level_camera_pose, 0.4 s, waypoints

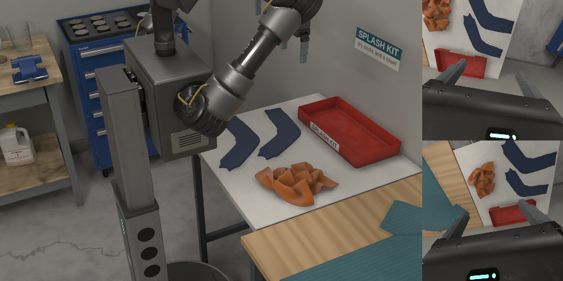R 232 661 1475, 0 100 0, -38 0 92, 110. L 173 662 1812, 0 100 0, -38 0 92, 110. Base. Camera 1990, -3 56 83, 100 5 0
R558665619500600500462500592110 L543665703500600500462500592110 B500500500

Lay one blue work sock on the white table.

R558665619500600500444500583070 L543665703500600500514500599070
